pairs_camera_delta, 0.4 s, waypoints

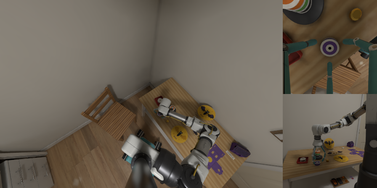R 204 208 1205, 0 44 90, -64 69 -34, 79, tips 0 -45 199, 40 23 200, -41 23 199. Base. Camera 1213, 0 -44 -90

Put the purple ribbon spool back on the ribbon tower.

position x=-1 y=+9 z=+20 rotation rx=+0.1 ry=+0.0 rz=+0.0 grip=-15 thumb thumb_x=+0 thumb_y=+8 thumb_z=+0 index index_x=-7 index_y=-4 index_z=+0 middle middle_x=+7 middle_y=-4 middle_z=+0 | base forward=+0 left=+0 turn_left=+0.0
